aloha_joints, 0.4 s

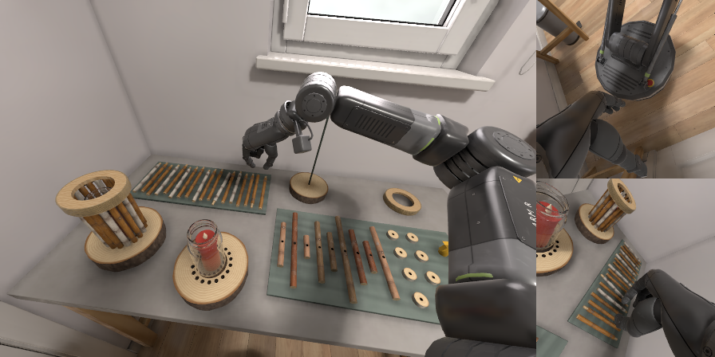R joints 116 57 -90 107 96 -62 -12, 528 -197 970, 20 -12 -97, 51 86 0, 10, tips 15 29 125, 15 64 126, 7 44 75, -10 40 66, -21 39 59. L joints 12 62 -43 138 51 -85 -54, 220 262 639, 16 45 -88, 38 79 48, 96, tips 15 12 123, 21 -106 124, 4 -106 125, -13 -107 122, -28 -104 102. Torso joints 180. Base. Head -24 32. Camera 159 -37 1270, 67 -35 -65, -40 -91 7
[0.211, 1.080, -0.747, 2.403, 0.885, -1.486, -0.944, 1.00, 0.015, 0.012, 0.123, 0.021, -0.106, 0.124, 0.004, -0.106, 0.125, -0.013, -0.107, 0.122, -0.028, -0.104, 0.102, 2.020, 0.998, -1.569, 1.864, 1.675, -1.083, -0.210, 0.10, 0.015, 0.029, 0.125, 0.015, 0.064, 0.126, 0.007, 0.044, 0.075, -0.010, 0.040, 0.066, -0.021, 0.039, 0.059, 0.180, 0.000, 0.000, 0.000, -0.423, 0.558]

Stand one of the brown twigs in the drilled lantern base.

[0.211, 1.080, -0.748, 2.402, 0.885, -1.487, -0.944, 1.00, 0.015, 0.012, 0.123, 0.021, -0.106, 0.124, 0.004, -0.106, 0.125, -0.013, -0.107, 0.122, -0.028, -0.104, 0.102, 1.893, 1.035, -1.600, 1.872, 1.584, -0.967, -0.259, 0.05, 0.015, 0.033, 0.124, 0.016, 0.058, 0.124, 0.007, 0.044, 0.074, -0.010, 0.040, 0.066, -0.021, 0.040, 0.059, 0.180, 0.000, 0.000, 0.000, -0.423, 0.558]
